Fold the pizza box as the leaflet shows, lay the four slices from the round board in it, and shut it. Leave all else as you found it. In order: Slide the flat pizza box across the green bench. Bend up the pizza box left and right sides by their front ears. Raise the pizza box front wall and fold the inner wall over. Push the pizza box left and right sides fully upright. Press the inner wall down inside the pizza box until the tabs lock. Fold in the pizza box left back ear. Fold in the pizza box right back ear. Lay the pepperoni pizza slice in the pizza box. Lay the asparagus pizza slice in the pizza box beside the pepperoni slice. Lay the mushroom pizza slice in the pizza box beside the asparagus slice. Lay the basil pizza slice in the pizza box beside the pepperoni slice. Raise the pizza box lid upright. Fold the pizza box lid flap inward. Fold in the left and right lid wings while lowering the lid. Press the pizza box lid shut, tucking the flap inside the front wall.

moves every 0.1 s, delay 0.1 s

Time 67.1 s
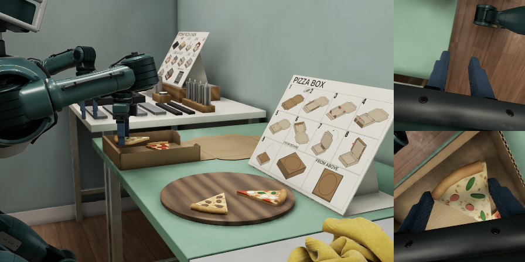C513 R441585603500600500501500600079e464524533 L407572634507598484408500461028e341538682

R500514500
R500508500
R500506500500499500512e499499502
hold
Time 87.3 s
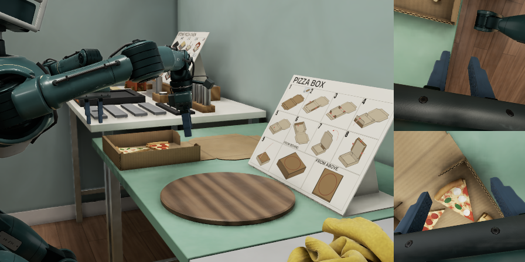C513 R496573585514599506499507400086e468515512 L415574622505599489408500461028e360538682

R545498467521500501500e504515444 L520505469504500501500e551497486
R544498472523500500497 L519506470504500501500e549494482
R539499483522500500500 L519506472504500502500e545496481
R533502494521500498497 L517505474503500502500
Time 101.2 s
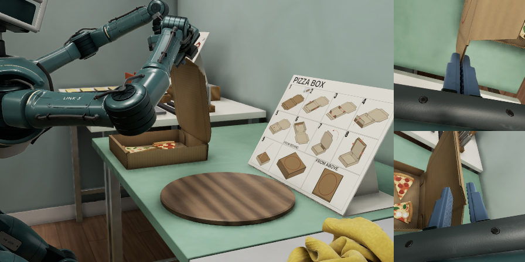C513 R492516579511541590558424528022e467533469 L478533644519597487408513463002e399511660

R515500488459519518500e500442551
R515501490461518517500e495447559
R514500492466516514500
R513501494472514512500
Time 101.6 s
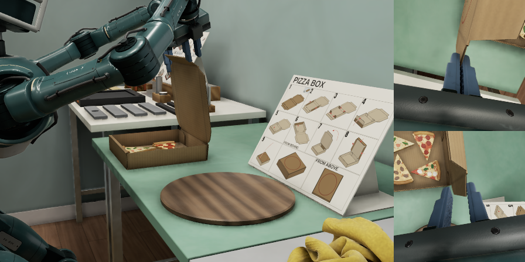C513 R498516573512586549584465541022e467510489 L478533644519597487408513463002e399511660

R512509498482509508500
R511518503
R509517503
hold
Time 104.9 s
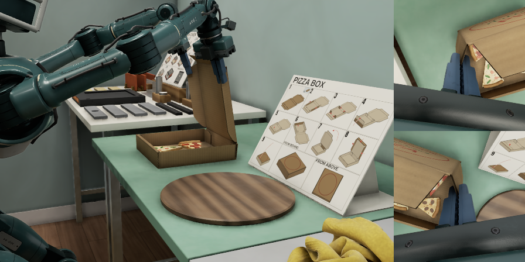C513 R518534579529593521574491434002e467509509 L494534639536593504491507401002e405508652

R483509501514536493500 L489510484495464486500
R481511499513530492500 L486512485496471485500
R476514495513522490500e499498477 L480515485498478484500e480497515
R472518492513516488500 L475519485499484483500e478498516
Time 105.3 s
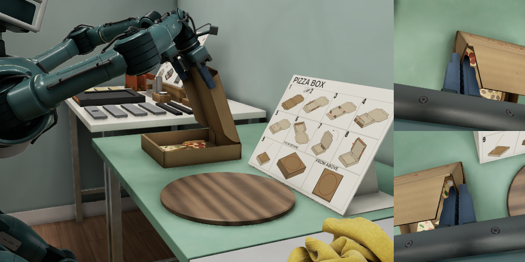C513 R510539579552584519533501406002e467509499 L489538633550584521540498409002e398507659

R471518491511512489500 L473519485499488484500
R474516492509509491500 L475517488499491487500
R485510495506505495500 L485511493499495493500
hold
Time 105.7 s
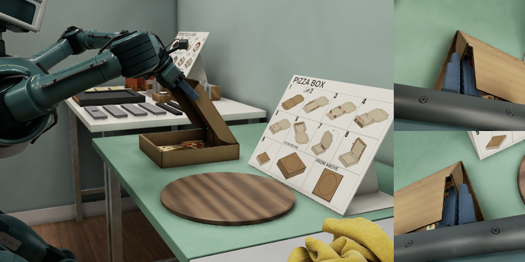C513 R499546576569569522520512403002e467510490 L478545627565569530552488416002e390507665

R500500499
hold
R499501499 L499503500499499501500
R495507497501500497500 L494508498502500498500
R490513494501499492500 L488515496504501494500
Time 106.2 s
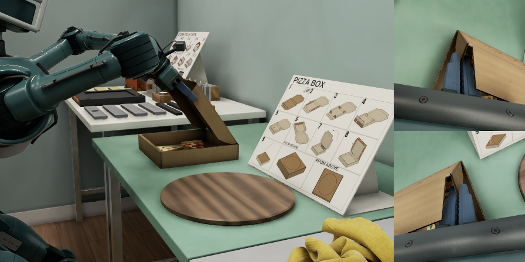C513 R498546576569568523520512403002e467510489 L478546627566569531552487416002e389507665

R486518492502498489500 L484519495506503491500
R484520492502498488500 L483522495507503490500
R485520492502498488500 L484522496507503491500
R488520493501497488500e503507502 L486521497507503492500e501510503
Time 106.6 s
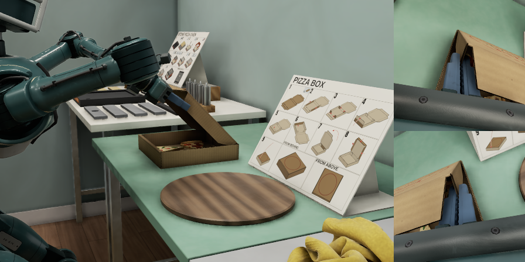C513 R493553573579555527525511404002e468514487 L472553625577555534547488413002e387511668

R490520494500497488500 L488521498508502492500e505509502
R490519495500498489500 L489521498508502492500e508512500
R491517495500498491500 L490518498507502493500e508512500
R493513496500498493514 L492514499505501495514
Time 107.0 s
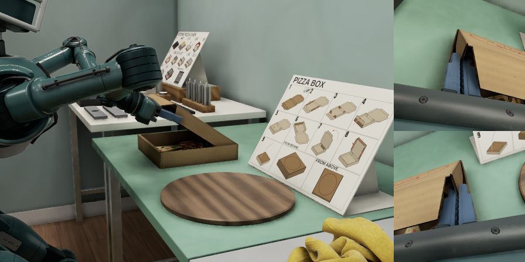C513 R488560571586539531531507405002e469518489 L467560624585540535542493409002e389516669

R496507498500499496500 L496508500502500498500
L499504499
hold
hold
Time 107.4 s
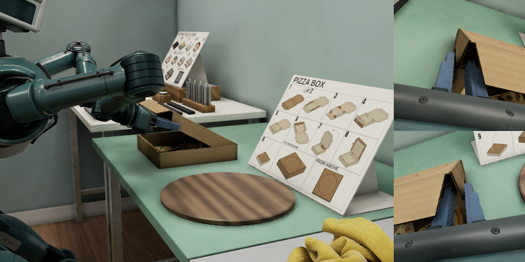C513 R486565569589531534534505406016e470520490 L464565623588532536539495408016e391519669

hold
R495507497497500507503 L493507498498500507500
R489512494494500513500 L487514497495500514497
R483510492493500516500 L485512500495501517500
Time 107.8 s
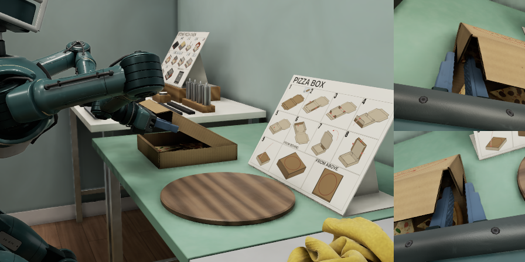C513 R485566569588535533534504406018e470520490 L463567623586536536540496408016e391519669

R478506492491499517505e496488494 L486506505499504518494e480487507
R470500491486495516500 L487497514508510521500
R464495491481491515500 L488489521516517524500
R468492495479487513500 L494483519519524524500
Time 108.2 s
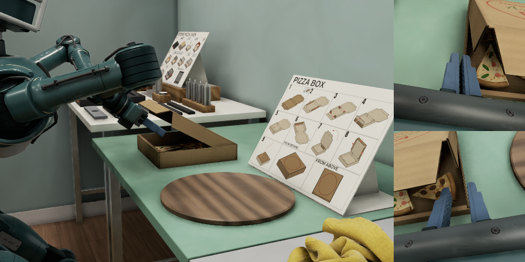C513 R473568565573563527538496408024e469516487 L456569627573561531529513405004e382514672

R476490499478482512504 L502479514519528524500e475477498
R486487504477474510500 L513477512518530523500e489475491
R493484507478467507500 L521476512518531522500
R495481509478462506500 L524478512517530519500
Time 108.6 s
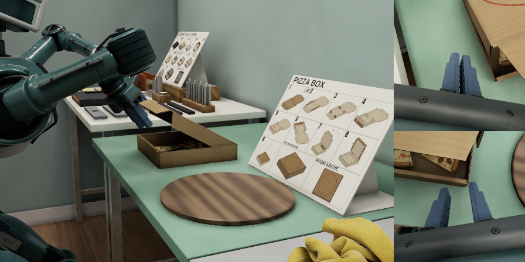C513 R464563565553582523567476430028e466508486 L459559634560577522479542412004e371504672

R496479510477459505504 L524481511515529516500
R495478511478456504500 L523486510515527514500
R494479512478456504500 L524492510515527513500
R494482513479462504500e499492527 L528498508518531512500e524499488
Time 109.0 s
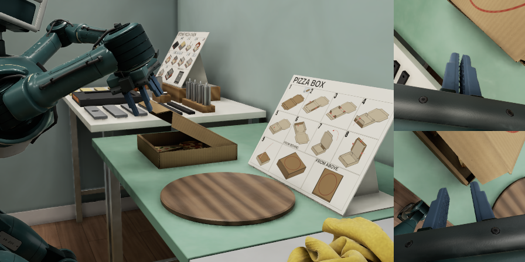C513 R461554570532593519595468493032e465506487 L470551638549585518436549441004e377500668

R494486516481469505505e498491534 L532503507521536510500e526501487
R498491520486481508500e499496536 L535507503522540508500e528505487
R503497523490493511506 L537510499522541507500e528508487
R508501524494499512500 L538513496521539506500e529510486
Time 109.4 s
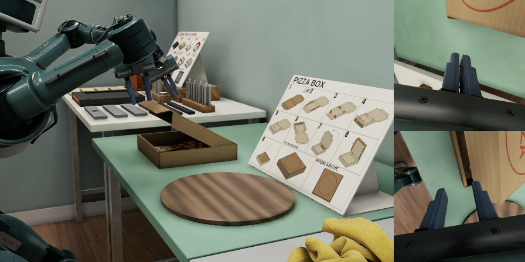C513 R460548577516599504592483536041e464503500 L484553640546587518412547500004e389501662

R512501524496501513500 L538515494520536506500e530513484
R513502518498501511500 L538520491519534506500e532516481
R513503511499500507500 L539525488518532506500e534520478
R511505506499500503500 L535525488516528505500e531519477
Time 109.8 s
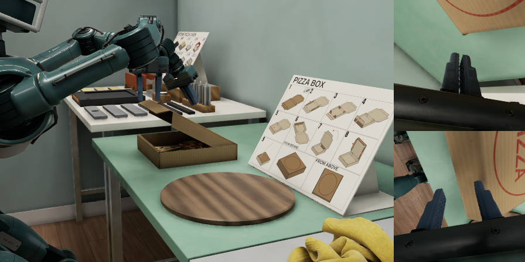C513 R465549586498600499593502536043e465507513 L501561636547586518424530557004e402507655

R509508504499500502500 L528522489513523504500
R505507502 L517513494508514503500
hold
L500500500
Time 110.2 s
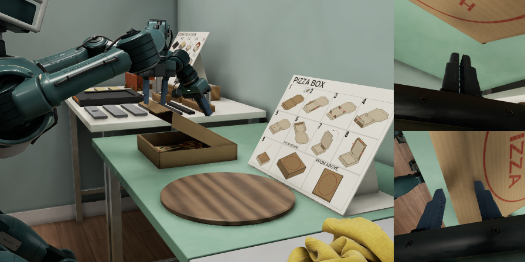C513 R468552588495600497593506537043e465510516 L511569632547586518442515580004e413514646

hold
hold
hold
L508512499504507501500
L517524499508514502500
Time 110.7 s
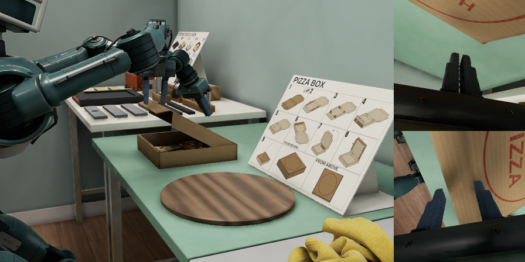C513 R468552588495600497593505537043e465510516 L511569632548586518442515580004e413514646

L520529499510517503500
L518526499509516502500
R500502500501501499500 L510521499506509501500
R501505501501501498500 L501515499502503500500
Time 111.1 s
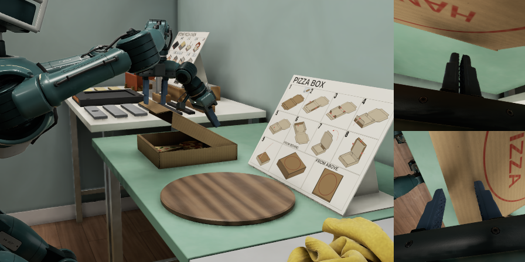C513 R468552588495600497593505537043e465509516 L519580632549585518462502592004e419523641

R502509501501500497500 L496509498e499498502
R502512501502500496500 L495505499
R503517501503500494500 L496502499
R503521501503500492500 L498502499
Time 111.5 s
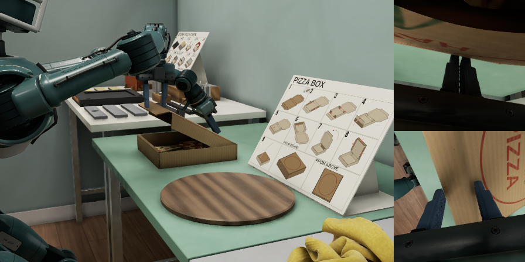C513 R469555588500600500593500536043e466510515 L518585631549585518464501593004e419524641

R504522501503500491500
R506520502503500491500 L499501499
R509518504503500491500
R512517504504500491500e501501498
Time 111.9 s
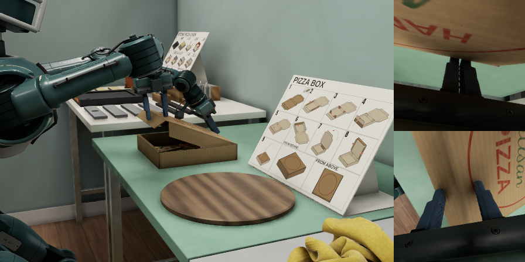C513 R470564589513599504592486536043e467513512 L518585631550585519464501593004e419524642

R512516504504500492500
R510515503503500492500
R507515502503500492500
R505515501503501493500
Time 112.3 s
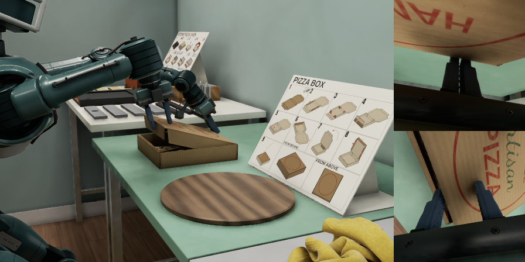C513 R474570590525596509590474535044e468514511 L518585631550585519464501593004e419524642

R503515500502501494500
R501514500501500496508
R499511500499500504500
R497507499496501512514
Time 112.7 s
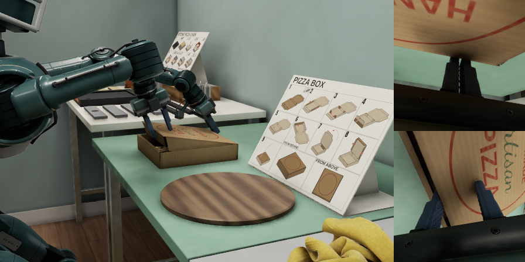C513 R474576590533594512587465534049e468515511 L518585631550585519464501593004e419524642

R496505498493501517500
R494504498492500520506
R493507497493500518500
R495509498495500513500e500507509 L500500500
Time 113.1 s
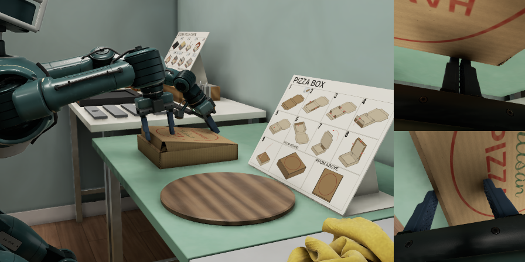C513 R472578589511599504593488536069e469520513 L518585631550585519464501593004e419524642

R496510499496500510500e500507507 L503495501
R498509499497500507500 L505488503500500500508
R499509499498500505500 L501482507
R499507499498500504500 L494477513500500500520
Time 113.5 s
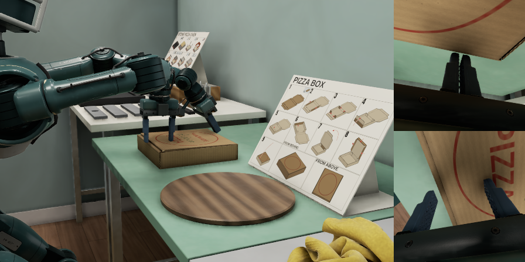C513 R470582589496600498593504536069e470523516 L519583632550585518464501593004e419523641

R498501497499500502500 L485473524
R497494494500500499500 L478472534500500500514
R496479486501500495500 L479475533e476484525
R496463480503500492500 L483480525
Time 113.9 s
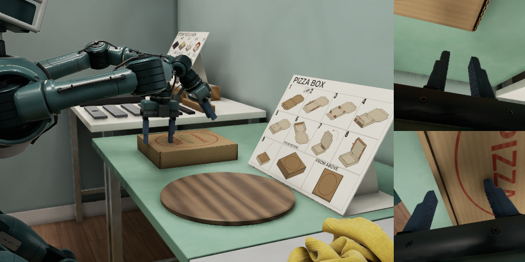C513 R470582588495600497593506536068e470523515 L513571642550585519464501593033e412518649

R495461478504500491500 L490489514
R495467482503500492500 L497497505
R497481490
R500494497500500499500
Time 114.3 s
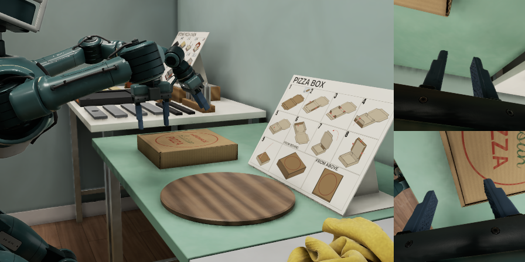C513 R468566579508600502593492536068e469514504 L508566649550585519464501593034e407514654

R500500500
R500500500
hold
hold
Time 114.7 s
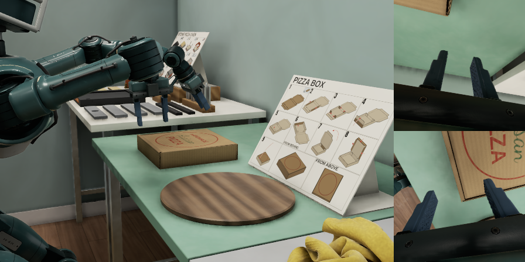C513 R467565578509600503593491536068e469513503 L508566649550585519464501593034e407514654

hold
hold
hold
hold
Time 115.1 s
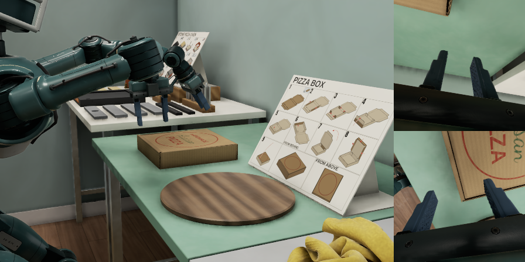C513 R467565578509600502593491536068e469513503 L508566649550585519464501593034e407514654

done
